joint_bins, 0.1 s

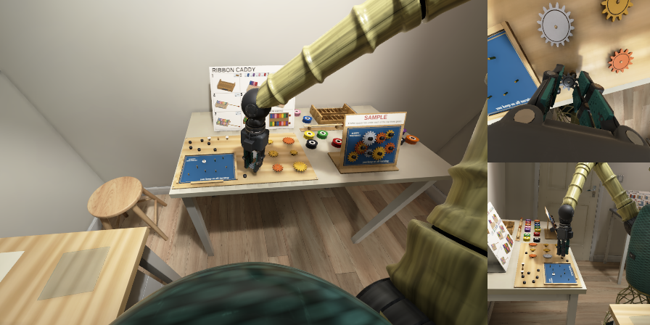R joints 149 25 30 127 -51 -48 98, 568 -136 852, -1 0 -100, -66 -75 1, 28. Torso joints 448. Camera 129 -17 1300, 70 -13 -70, -19 -98 0

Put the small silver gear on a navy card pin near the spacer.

125 123 134 125 130 128 125 45 128
